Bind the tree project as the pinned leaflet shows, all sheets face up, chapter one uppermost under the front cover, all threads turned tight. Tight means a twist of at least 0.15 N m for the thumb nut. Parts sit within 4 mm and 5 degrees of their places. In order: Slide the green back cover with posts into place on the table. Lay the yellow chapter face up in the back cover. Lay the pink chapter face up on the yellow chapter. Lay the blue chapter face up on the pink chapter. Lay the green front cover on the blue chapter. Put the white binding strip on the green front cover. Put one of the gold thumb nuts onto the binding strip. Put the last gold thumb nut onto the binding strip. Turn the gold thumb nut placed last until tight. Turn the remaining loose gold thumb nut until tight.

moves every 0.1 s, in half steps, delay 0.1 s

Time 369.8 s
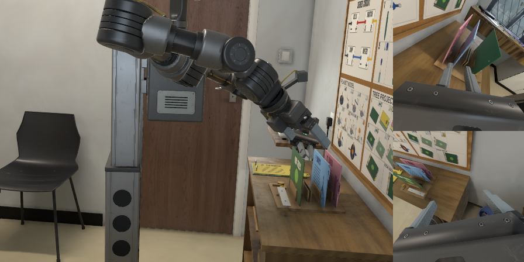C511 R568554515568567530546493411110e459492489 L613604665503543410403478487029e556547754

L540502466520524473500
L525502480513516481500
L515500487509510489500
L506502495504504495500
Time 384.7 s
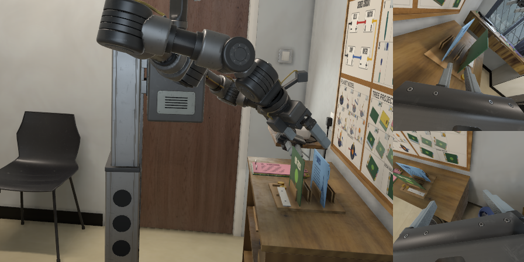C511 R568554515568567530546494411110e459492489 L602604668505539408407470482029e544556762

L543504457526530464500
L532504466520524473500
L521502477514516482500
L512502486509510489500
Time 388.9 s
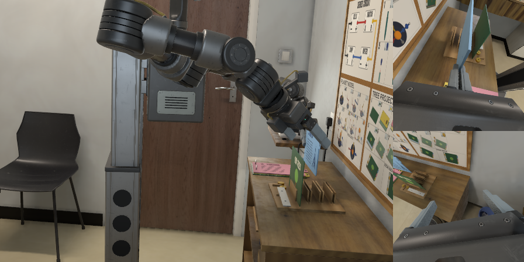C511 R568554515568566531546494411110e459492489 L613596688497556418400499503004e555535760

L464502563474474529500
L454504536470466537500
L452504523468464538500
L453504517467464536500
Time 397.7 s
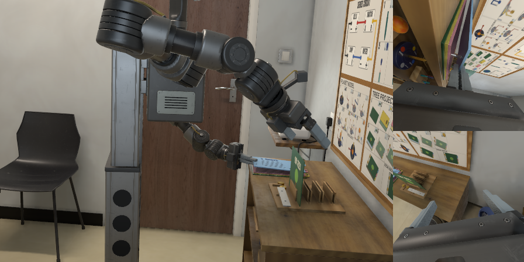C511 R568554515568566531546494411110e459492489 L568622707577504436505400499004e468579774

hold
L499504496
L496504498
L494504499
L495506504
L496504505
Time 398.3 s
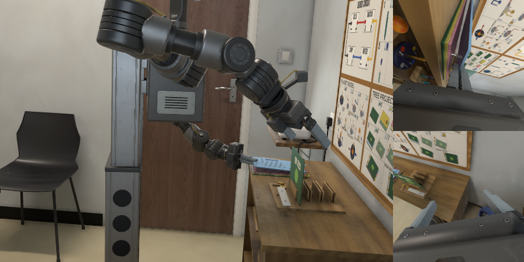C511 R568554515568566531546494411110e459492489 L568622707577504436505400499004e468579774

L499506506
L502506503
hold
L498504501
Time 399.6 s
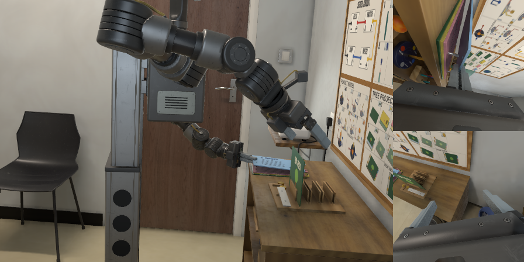C511 R568554515568566531546494411110e459492489 L568620708577506436506400499004e467578775

L500494500
L500496500500500500500
hold
hold
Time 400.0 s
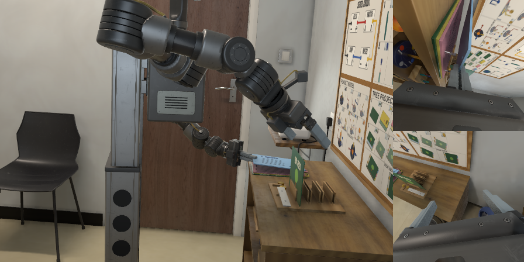C511 R568554515568566531546494411110e459492489 L568619707577506436507400499004e467577776

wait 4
L501502502
L501504502499502498500
L501506502
L501508502
L500508500
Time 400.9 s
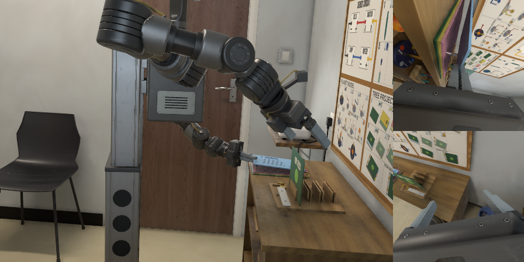C511 R568554515568566531546494411110e459492489 L568620708576505435506400499004e468577775

L500510500500500497500
L500510500
L500510500
L500506500
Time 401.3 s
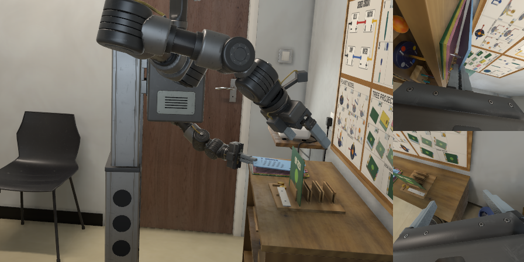C511 R568554515568566531546494411110e459492489 L568622708576505435506400499004e468578774

hold
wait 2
L502506499
L503506500
L501506502
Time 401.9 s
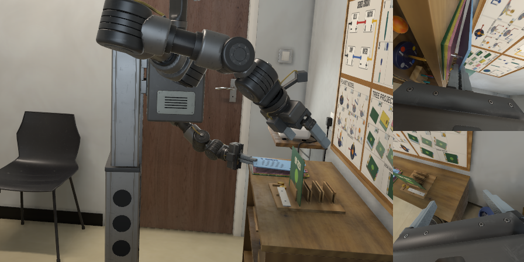C511 R568554515568566531546494411110e459492489 L568622708576504435505400500004e468579774

L500506503
L496506505
L494504502
L494506499
L496506495
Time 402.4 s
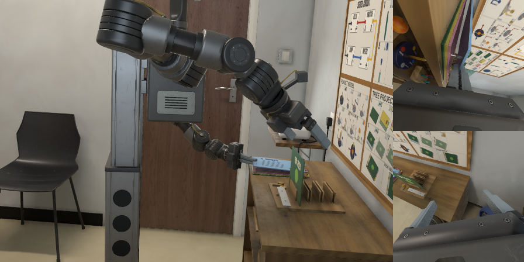C511 R568554515568566531546494411110e459492489 L568622708576504436505400499004e468579774

L499506496
L502506496
L502504499
L498504501
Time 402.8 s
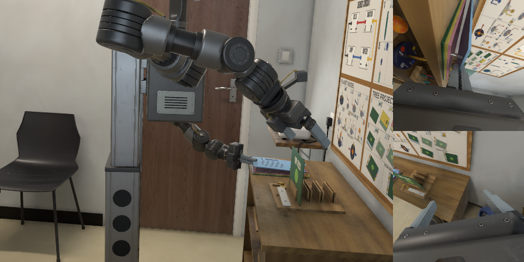C511 R568554515568566531546494411110e459492489 L568622707576504436505400499004e468579774

hold
hold
hold
L497498502
L497490502
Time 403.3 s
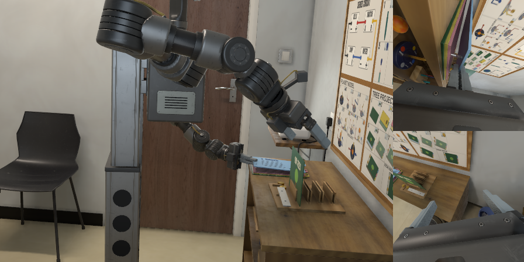C511 R568554515568566531546494411110e459492489 L568622707576504435505400499004e468579774

L498486504501500502500
L500486503
L498490501498500501500
hold
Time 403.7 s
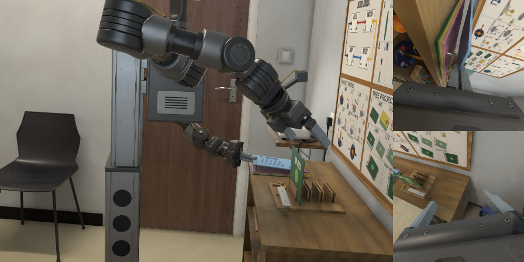C511 R568554515568566531546494411110e459492489 L568620708576506436506400499004e468577775

L500496500500500500500
hold
hold
hold
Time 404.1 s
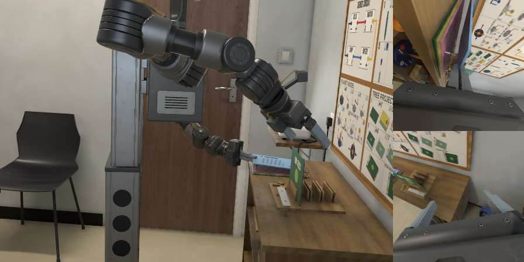C511 R568554515568566531546494411110e459492489 L568619708576506435507400499004e467576776

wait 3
L500502500
L502504499500498497500
L502506499
L502508499
L500508500499500498500
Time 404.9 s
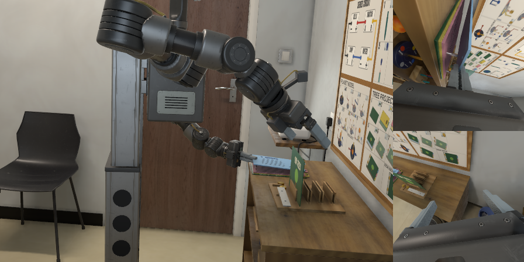C511 R568554515568566531546494411110e459492489 L568620708577506436506400499004e467577775

L500508500
L500508500
L500510500
L500508500
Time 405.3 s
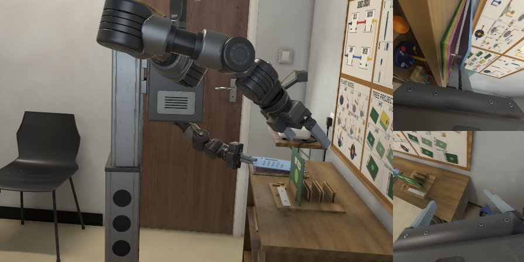C511 R568554515568566531546494411110e459492489 L568622708577505436506400499004e468579774

hold
hold
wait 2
L503506500
hold
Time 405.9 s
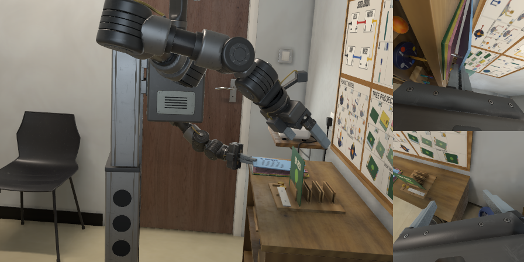C511 R568554515568566531546494411110e459492489 L568622708577504436505400500004e468579774

L500506497
L496504498
L493504498
L493504500
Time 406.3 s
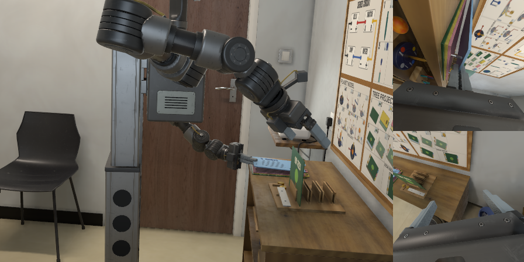C511 R568554515568566531546494411110e459492489 L568622708577504436505400500004e468579774

L495506504
L499504506
L502504506
L502506503
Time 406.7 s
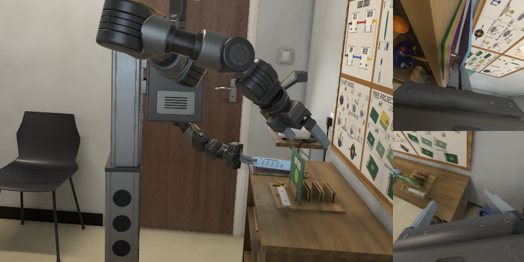C511 R568554515568566531546494411110e459492489 L568622708577504436505400500004e468579774

L500506500
hold
hold
L498498497
L498490497
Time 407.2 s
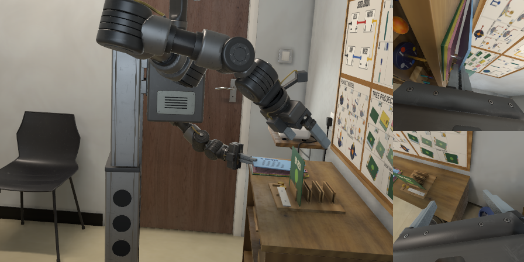C511 R568554515568566531546494411110e459492489 L568622708577504436505400500004e468579774

L496484498501500502500
L498486501
L499490498
L500494500500500500500
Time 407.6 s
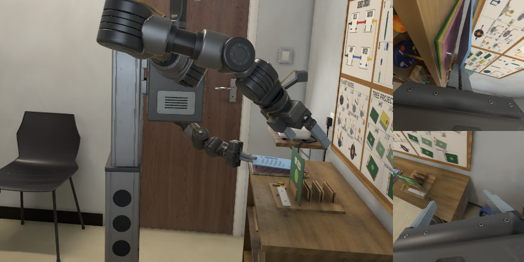C511 R568554515568566531546494411110e459492489 L568620708577506436506400499004e467577775

L500496500
hold
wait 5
L500500500
L498502501499500498500
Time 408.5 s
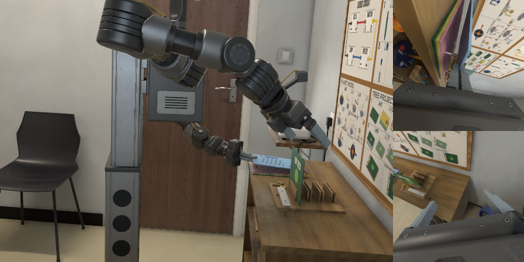C511 R568554515568566531546494411110e459492489 L568619708577506436507400499004e467577776

L498506501
L500508500500500497500
L500510500
L500510500
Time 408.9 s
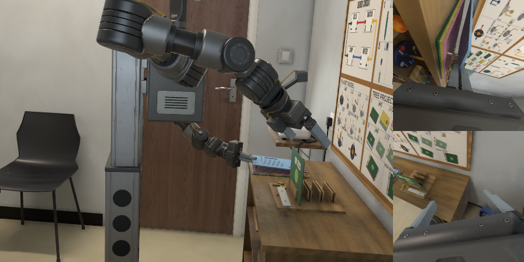C511 R568554515568566531546494411110e459492489 L568621708577505436506400499004e467578775

L500510500
L500508500
L500506500
L500506500500500500500
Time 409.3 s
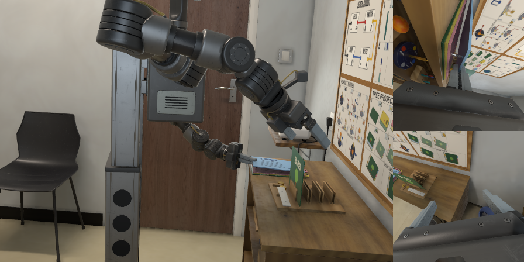C511 R568554515568566531546494411110e459492489 L568622708577504436505400499004e467579774

hold
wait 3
L503506500
L502504503
L501504504
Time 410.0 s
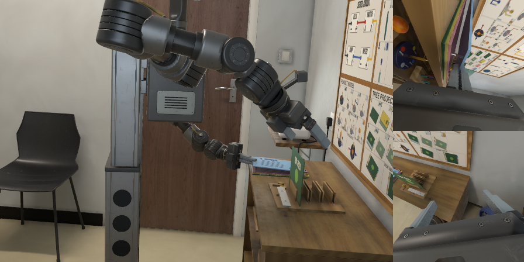C511 R568554515568566531546494411110e459492489 L568622708577504436504400500004e467579774

L497504502
L494504502
L493506498
L495504496
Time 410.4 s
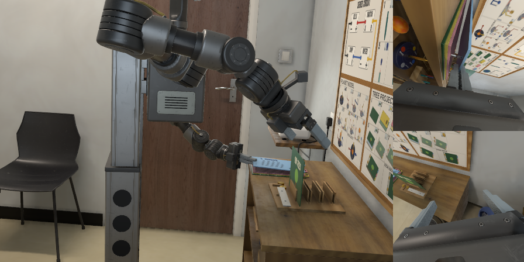C511 R568554515568566531546494411110e459492489 L568622708577504436505400500004e467579774

L499504496
L502506496
L502506499
L498504501
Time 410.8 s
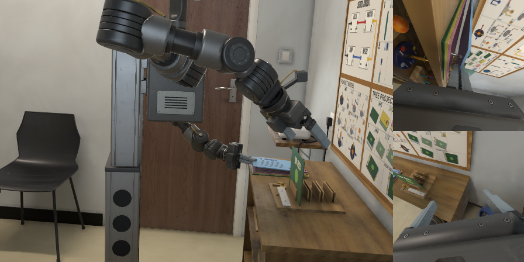C511 R568554515568566531546494411110e459492489 L568622707577504436505400499004e467579774

hold
hold
hold
L500496503
L498490504
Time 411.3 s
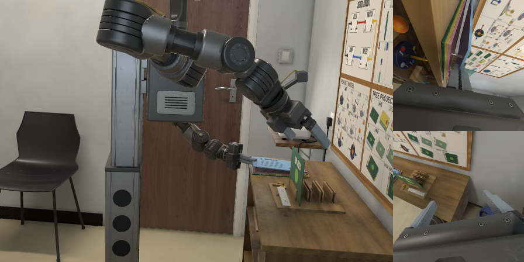C511 R568554515568566531546494411110e459492489 L568622707577504436505400500004e467579774

L498484504501500502500
L498486501
L500490500500502500500
L500496500
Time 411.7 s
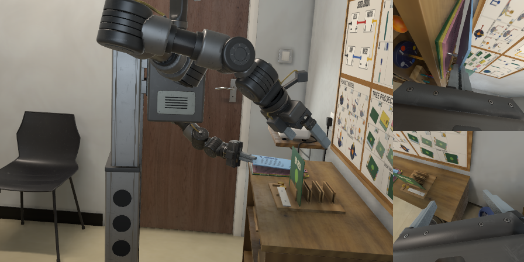C511 R568554515568566531546494411110e459492489 L567620708577506436506400499004e467577775

hold
L498498501
hold
hold
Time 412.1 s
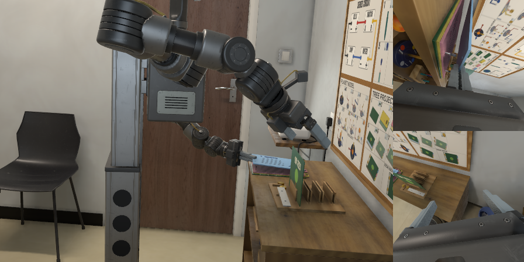C511 R568554515568567531546494411110e459492489 L567619708576506435507400499004e467576776

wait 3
L500500497
L502500493
L504500492499500498500
L505500494
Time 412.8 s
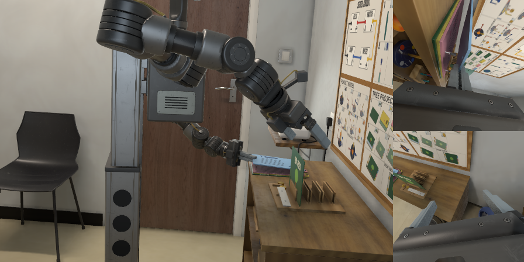C511 R568554515568566531546494411110e459492489 L568619707576506435506400499004e467577776

L502502496
L500506497
L500508500
L500508500
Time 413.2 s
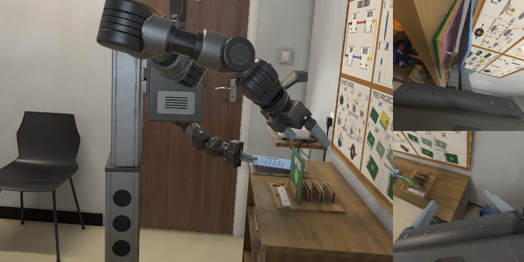C511 R568554515568566531546494411110e459492489 L568620707576505435506400499004e468578775

L500508500
L500510500
L500510500
L498510501
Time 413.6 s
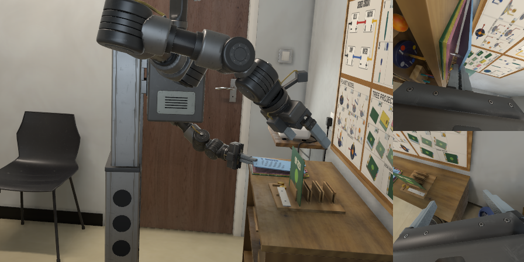C511 R568554515568566531546494411110e459492489 L568622707576505435506400499004e468579774

hold
L500504500
hold
hold
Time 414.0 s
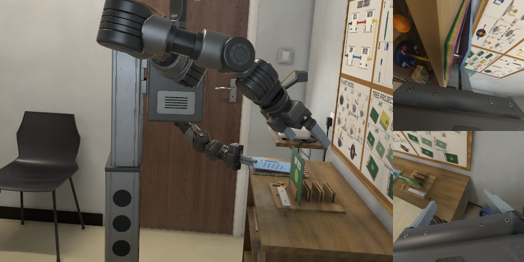C511 R568554515568566531546494411110e459492489 L568624707576505435506400499004e468579773

hold
L499496498500502500510
L499496498500502500509
L500496500
hold
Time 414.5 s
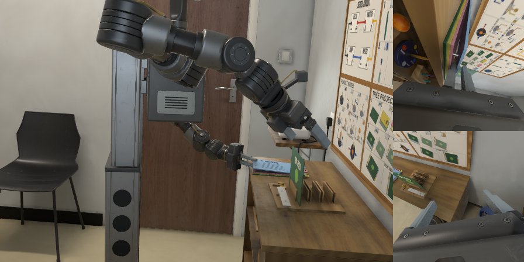C511 R568554515568566531546494411110e459492489 L568623707576505435506400499013e468579774

hold
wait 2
L498498501500498507500
L497498500500498517500
L494498502501500522500
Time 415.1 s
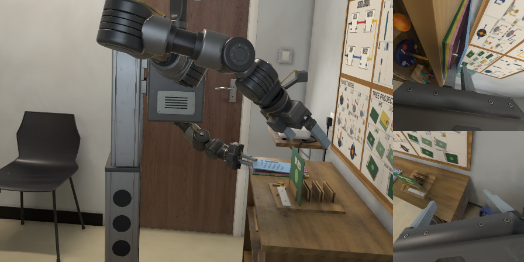C511 R568554515568566531546494411110e459492489 L568623707576508435509400499013e468579774

L491498501503500520500
L484498502502500513500
L478498501500500507500
L472498503
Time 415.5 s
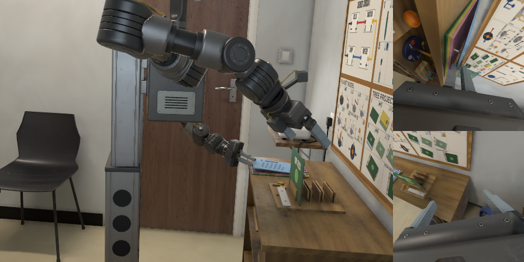C511 R568554515568567531546494411110e459492489 L566623707574518436521402498013e468574778

L471500504
L477500502
L486500501
hold
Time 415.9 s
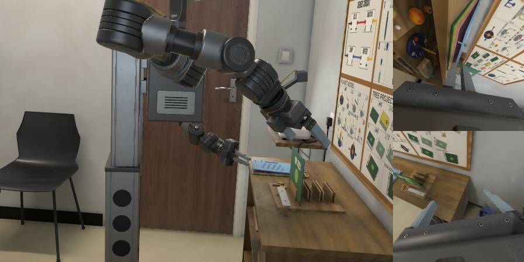C511 R568554515568566531546494411110e459492489 L561622707574518435522402498013e465572779

L497500500
hold
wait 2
L503492500499500488500
L506486501499500478500
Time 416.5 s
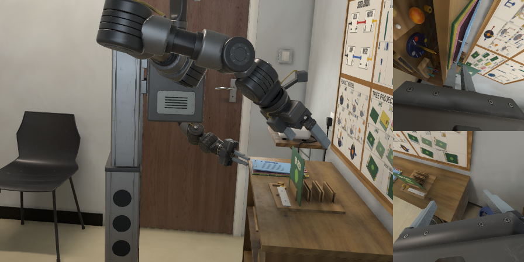C511 R568554515568566531546494411110e459492489 L560622707574518435522402498013e464571779

L506486501498500477500
L507488500499500481500
L516494498
L529496496499500496500
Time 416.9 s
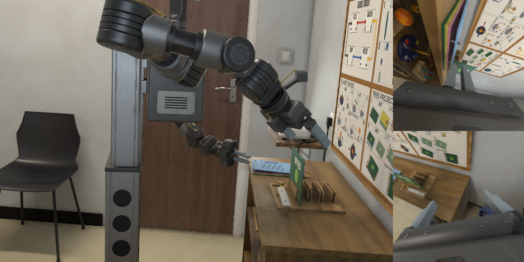C511 R568554515568566531546494411110e459492489 L561620707576507435508400499013e463574777

L533502498
L528506502
L518506501
L507506500
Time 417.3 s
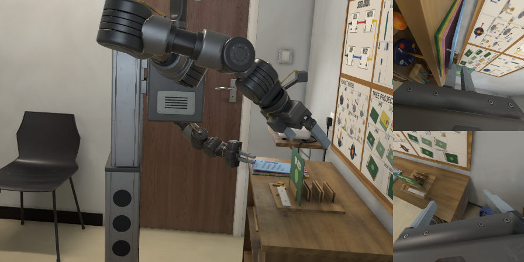C511 R568554515568567531546494411110e459492489 L567620707576505435506400499013e467577775

L504504495
L504502495
L500500500
L495500506
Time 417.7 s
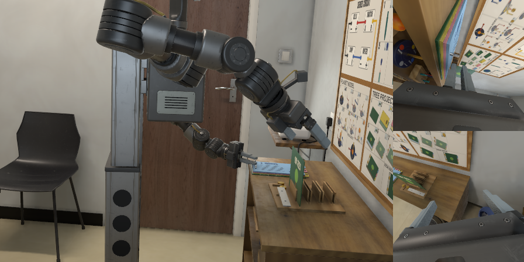C511 R568554515568566531546494411110e459492489 L568621706576505435506400500013e468579774

L494498505
L497494500
hold
hold
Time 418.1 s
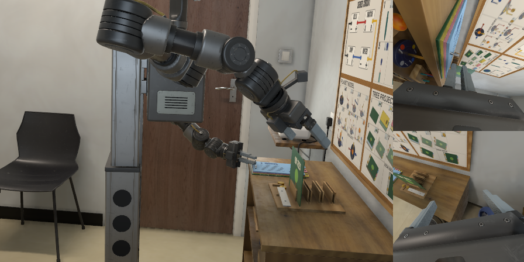C511 R568554515568566531546494411110e459492489 L567620707576505435506400499013e467578775

hold
L495468496504502512500
L491440491510508520503
L502440479518518504500
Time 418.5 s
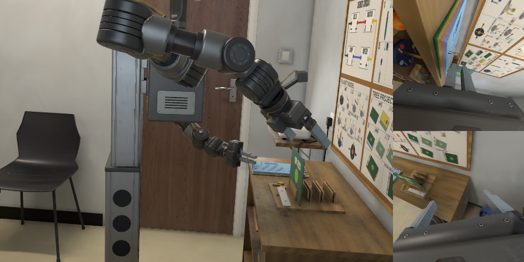C511 R568554515568566531546494411110e459492489 L567618707576508435509400499013e467576776

L516462464524530478507
L525474457527536463500
L528478457529538459503
L527478458529538459500
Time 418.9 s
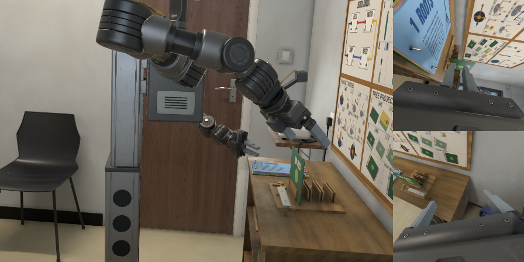C511 R568554515568566531546494411110e459492489 L569609700564512425498402482020e475570782

L527478458528540460503
L525480457529538462500
L527482458531538460500
L525486457531538460500
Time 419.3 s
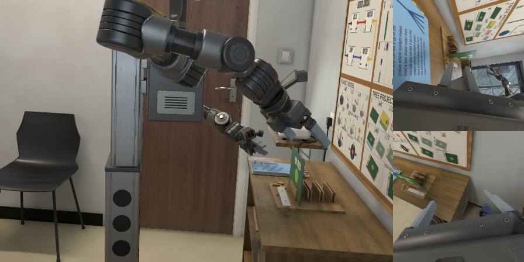C511 R568554515568566531546494411110e459492489 L575605692546513412464412468026e490571781

L525490457528538460500
L525492452528538460500
L526494451531538460503
L527498448531538460500
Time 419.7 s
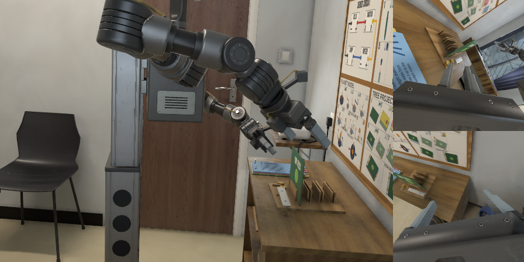C511 R568554515568567531546494411110e459492489 L580602683527521406433434467026e507570778

L527502448531538460500
L525504450531538460500
L526504451531538460500
L527504448529538459500
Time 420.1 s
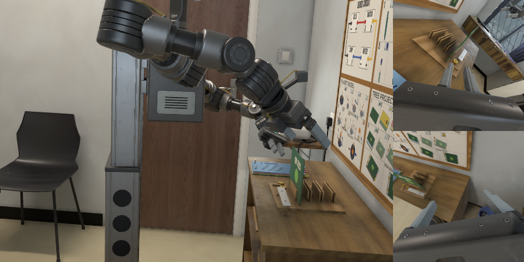C511 R568554515568567531546494411110e459492489 L585603672510535407410462476026e526566771

L528504450528536460500
L524504458525532467500
L519502469521524475500
L513502481514516482500
